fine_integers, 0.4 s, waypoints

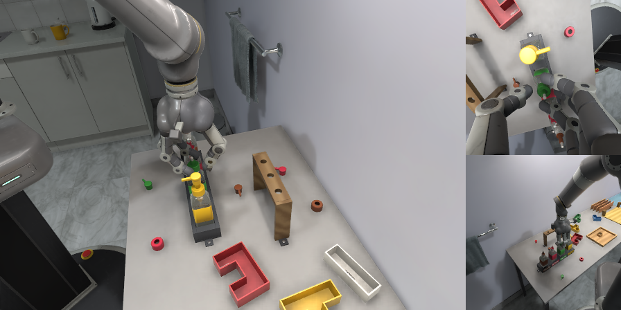R 351 384 149, -4 -2 -100, -84 -54 4, 41, tips 0 -33 176, 30 2 173, 0 31 178, -30 2 173. Base. Camera 770 63 578, -53 57 -63, 77 63 -7
35119,38384,14869,27257,-14933,-378,4061,0,-3296,17551,3034,227,17261,0,3095,17805,-3034,218,17253,0,0,0

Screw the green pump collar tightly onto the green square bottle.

35137,38264,14852,29727,-9210,-232,3955,0,-3263,17512,3034,243,17267,0,3028,17824,-3034,225,17248,-1,0,-1
